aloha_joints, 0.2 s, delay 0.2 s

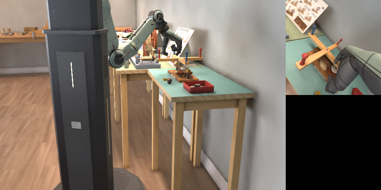R joints 40 9 124 -5 -96 7, 468 -318 945, 1 0 -100, 66 -75 1, 33, tips 21 21 133, 21 94 139, 8 52 90, -13 48 79. Torso joints 650. Base. Camera -1243 -601 1216, 92 25 -29, 26 -97 -1
[0.690, 0.152, 2.171, -0.090, -1.672, 0.120, 0.29, 0.021, 0.021, 0.133, 0.021, 0.094, 0.139, 0.008, 0.052, 0.090, -0.013, 0.048, 0.079, 0.650, 0.000, 0.000, 0.000]

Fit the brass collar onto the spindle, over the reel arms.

[0.674, 0.008, 2.233, -0.213, -1.625, 0.286, 0.16, 0.022, 0.035, 0.127, 0.022, 0.083, 0.131, 0.008, 0.052, 0.087, -0.013, 0.049, 0.077, 0.649, 0.000, 0.000, 0.000]
